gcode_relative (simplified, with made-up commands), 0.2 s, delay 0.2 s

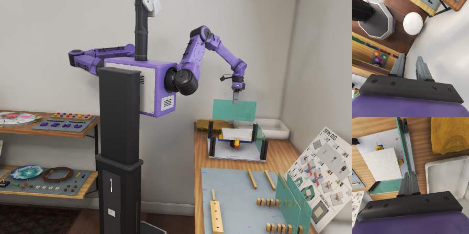R 544 -324 252, -1 0 -100, 88 47 -1, 2. L 393 351 293, 0 0 -100, 71 71 0, 33. Base. Camera -1137 -930 666, 82 49 -29, 53 -85 5

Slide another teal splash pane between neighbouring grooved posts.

T1 G91 G1 X0.2 Y-2.3 Z-8.3 A0.0 B0.0 C0.0 S0.1
